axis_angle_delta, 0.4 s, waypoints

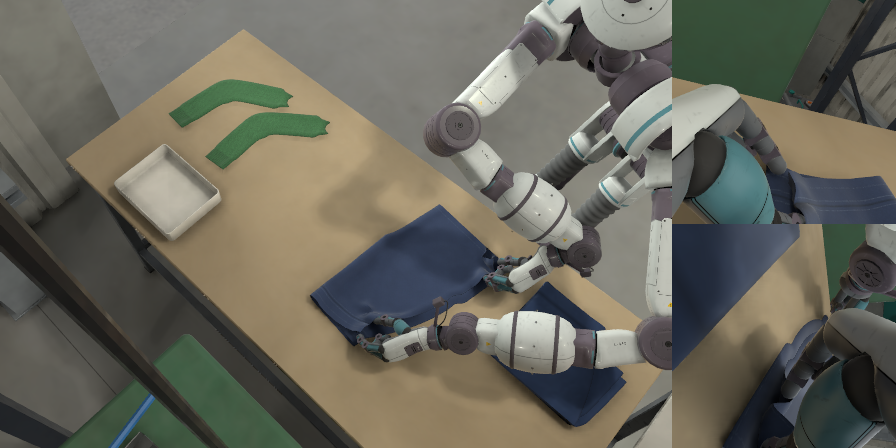R 446 228 38, 31 -65 -69, 90 43 -1, 27, tips 21 25 153, 22 91 155, 9 54 93. L 831 255 39, 36 -75 -55, -90 -43 -1, 27, tips 22 -25 153, 22 -91 155, 9 -54 93. Base. Camera 1100 779 1677, -16 -46 -88, -93 37 -2

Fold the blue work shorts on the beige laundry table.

right position: -1.3 2.4 6.0; rotation: 0.90 0.43 -0.01 17.5; gripper: 2.7; thumb: 0.0 0.0 0.0; index: 0.0 0.0 0.0; middle: 0.0 0.0 0.0
left position: -2.8 5.8 4.7; rotation: 0.95 0.29 -0.14 18.1; thumb: 0.0 0.0 0.0; index: 0.0 0.0 0.0; middle: 0.0 0.0 0.0
base: 0.0 0.0 0.0
